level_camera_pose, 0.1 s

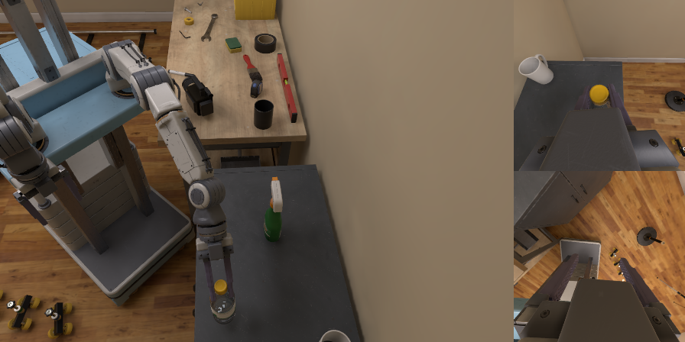R -446 722 446, 0 100 0, -64 0 -77, 80. L -52 821 280, 15 71 -69, -98 0 -21, 31. Camera 1015, 3 78 62, 100 -4 0
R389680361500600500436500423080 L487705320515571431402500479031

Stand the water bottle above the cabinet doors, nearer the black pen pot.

L487705320515571431402500479000
